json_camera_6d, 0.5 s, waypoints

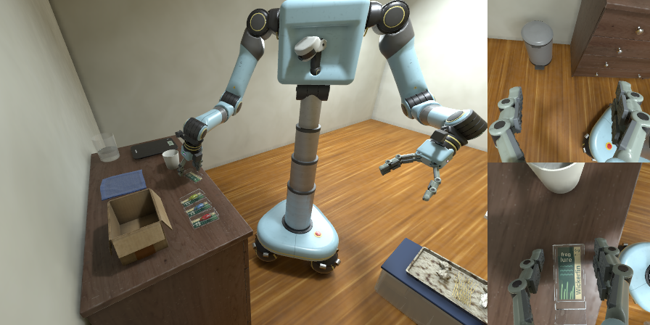R -235 33 939, -28 66 70, 68 -38 62, 64. L 449 64 629, -68 72 12, -45 -54 71, 104. Camera 514, -4 -86 -50
{"right": {"position": [-0.235, 0.033, 0.939], "rotation": [-0.675, -0.653, 0.342, 0.683, -0.380, 0.624], "gripper": 0.064}, "left": {"position": [0.449, 0.064, 0.629], "rotation": [-0.581, -0.427, -0.693, -0.450, -0.540, 0.711], "gripper": 0.104}}

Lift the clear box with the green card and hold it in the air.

{"right": {"position": [-0.237, 0.036, 0.943], "rotation": [-0.675, -0.653, 0.343, 0.683, -0.378, 0.625], "gripper": 0.039}, "left": {"position": [0.449, 0.064, 0.629], "rotation": [-0.580, -0.427, -0.693, -0.450, -0.540, 0.711], "gripper": 0.104}}
